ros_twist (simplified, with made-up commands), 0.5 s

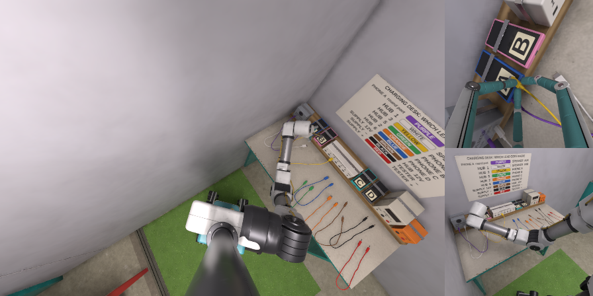R 676 -429 63, 39 -45 -80, -52 61 -60, 11, tips 0 -10 199, 12 4 200, -12 4 200. Base. Camera 31 7 1141, 35 9 -93, 24 -97 0

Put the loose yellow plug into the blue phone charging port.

twist: {linear: {x: -0.005, y: 0.000, z: -0.006}, angular: {x: -0.20, y: -0.18, z: 0.16}}
gripper: {position: 0.028}
thumb: {thumb_x: 0.000, thumb_y: -0.028, thumb_z: 0.002}
index: {index_x: 0.011, index_y: 0.010, index_z: -0.002}
middle: {middle_x: -0.009, middle_y: 0.009, middle_z: 0.000}
cmd_vel: {linear: {x: 0.000, y: 0.000}, angular: {z: 0.000}}
